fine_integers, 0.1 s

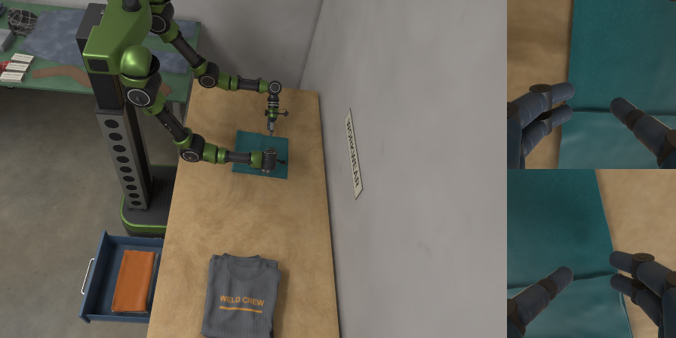R 625 -167 871, 2 19 -98, -28 -94 -19, 33, tips 0 -26 145, 12 24 146, -12 24 146. L 652 76 872, 4 -19 -98, -4 -98 19, 33, tips 0 26 146, 12 -24 147, -12 -25 147. Base. Camera 383 -1261 2432, 9 56 -82, 99 -1 10
62484,-16722,87111,-29176,4137,80,3256,0,-2558,14529,1151,2411,14628,-1151,2406,14635,65162,7564,87232,29474,-526,679,3261,0,2557,14557,1152,-2375,14660,-1152,-2452,14680,0,0,0

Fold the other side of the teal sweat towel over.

64498,-16666,87410,-29127,6794,179,3221,0,-2588,14579,1152,2387,14626,-1151,2378,14631,66943,7360,87430,29731,2491,477,3282,0,2610,14554,1151,-2368,14653,-1151,-2517,14649,-1,1,0
